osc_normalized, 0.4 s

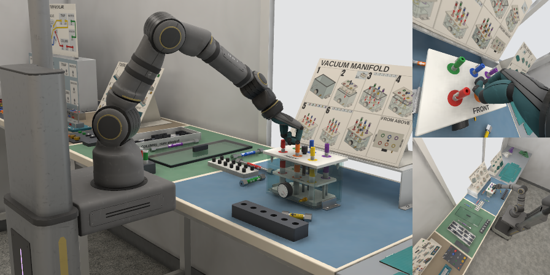R 512 -190 149, 2 -2 -100, 71 -71 3, 0, tips 29 55 86, 17 35 54, 5 33 53. Base. Camera -653 -1241 553, 61 76 -23, 78 -63 0

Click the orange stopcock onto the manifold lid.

[0.011, -0.036, 0.147, 0.000, 0.000, 0.000, 1.00, 0.000, 0.000, 0.000, 0.000, 0.000, 0.000, 0.000, 0.006, -0.003, 0.000, 0.000, 0.000]
